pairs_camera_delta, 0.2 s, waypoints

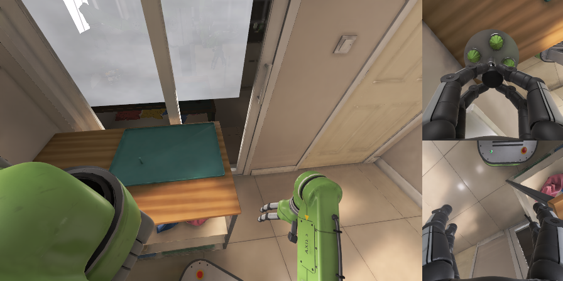R 253 296 555, 0 70 72, -91 -30 29, 126, tips 18 -74 147, 18 74 147, -18 74 147, -18 -74 147. L -731 96 472, 0 70 72, 90 31 -30, 10, tips 19 13 145, 18 -13 145, -18 -13 145, -18 12 145. Base. Head 25 46. Camera 663, 0 -70 -72

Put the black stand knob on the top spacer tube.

R: position x=+0 y=+0 z=+1 | L: position x=-8 y=+3 z=-7 rotation rx=+0.0 ry=-1.3 rz=-0.9 grip=-10 thumb thumb_x=-2 thumb_y=-13 thumb_z=-6 index index_x=+2 index_y=+19 index_z=-9 middle middle_x=+2 middle_y=+17 middle_z=-7 ring ring_x=+2 ring_y=-17 ring_z=-8 | head pan=-0.1 tilt=+0.0
